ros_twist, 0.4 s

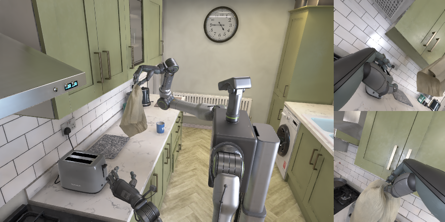R 607 -138 1527, 45 48 -75, 78 20 59, 0, tips 18 45 149, 25 65 150, 2 61 151, -14 57 145, -33 60 129. L 548 235 1171, 39 -92 -5, -85 -34 -39, 60, tips 18 -17 148, 25 -95 149, 5 -95 149, -15 -96 145, -33 -98 130. Camera 172 999 1828, 20 -91 -37, -97 -22 2

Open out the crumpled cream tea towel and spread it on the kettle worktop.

right_twist: {linear: {x: -0.071, y: 0.183, z: 0.079}, angular: {x: 0.19, y: -0.03, z: 0.39}}
right_gripper: {position: 0.000}
right_thumb: {thumb_x: 0.000, thumb_y: 0.000, thumb_z: 0.000}
right_index: {index_x: 0.000, index_y: 0.000, index_z: 0.000}
right_middle: {middle_x: 0.000, middle_y: 0.000, middle_z: 0.000}
right_ring: {ring_x: 0.000, ring_y: 0.000, ring_z: 0.000}
right_little: {little_x: 0.000, little_y: 0.000, little_z: 0.000}
left_twist: {linear: {x: -0.032, y: -0.016, z: 0.002}, angular: {x: -0.34, y: -0.08, z: 0.18}}
left_gripper: {position: 0.060}
left_thumb: {thumb_x: 0.000, thumb_y: 0.000, thumb_z: 0.000}
left_index: {index_x: 0.000, index_y: 0.000, index_z: 0.000}
left_middle: {middle_x: 0.000, middle_y: 0.000, middle_z: 0.000}
left_ring: {ring_x: 0.000, ring_y: 0.000, ring_z: 0.000}
left_little: {little_x: 0.000, little_y: 0.000, little_z: 0.000}
